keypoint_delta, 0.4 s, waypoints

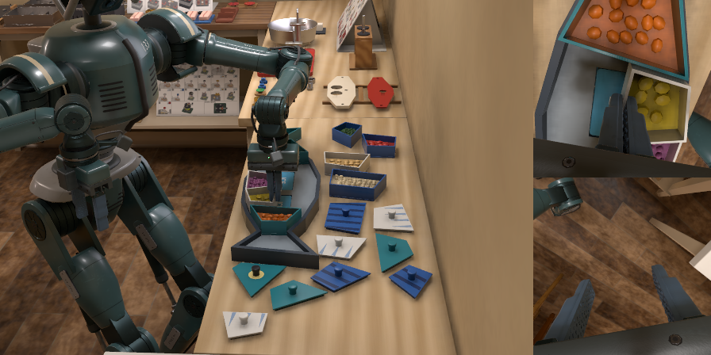R -358 666 1176, 0 100 0, 70 0 -71, 61. L -14 783 1455, 0 100 0, -99 0 14, 2. Base. Camera 847, -2 45 89, 100 4 0

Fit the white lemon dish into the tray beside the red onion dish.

R500500500 L498506500504501499495501500 B500500500
